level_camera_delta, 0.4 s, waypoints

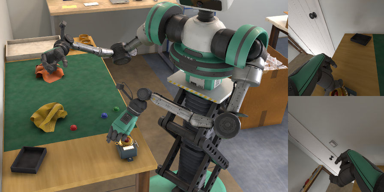R -313 602 1164, 52 10 -85, -85 -6 -53, 24, tips 15 20 124, 15 74 125, 6 44 75, -10 40 66, -21 39 59. L -105 882 1097, -30 93 23, 50 -5 86, 26, tips 15 -18 124, 15 -75 125, 6 -44 75, -10 -40 66, -21 -39 60. Base. Camera 983, 1 53 85, 100 -2 0

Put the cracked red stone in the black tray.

R501500500500500500499t500501500i499500500m500500500r500500500l500500500 L545501513497557501514t500510500i500491500m500500500r500500500l500500500 B500500500
